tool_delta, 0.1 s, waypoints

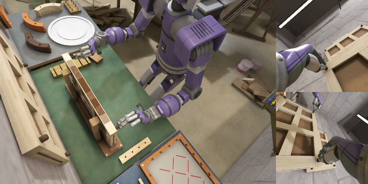R -229 651 572, -82 2 -58, 49 -50 -71, 0, tips 16 42 124, 23 52 125, 7 49 125, -10 40 62. L 26 649 211, -82 1 -58, 1 100 1, 0, tips 16 -43 124, 23 -52 125, 7 -49 125, -10 -41 62. Base. Camera 927, 13 85 50, 99 -15 0

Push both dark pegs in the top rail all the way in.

R498500478501502500501t500510496i500497499m499498498r500500500 L500500479498500500501t500490497i499503499m499504499r500500500 B500500499
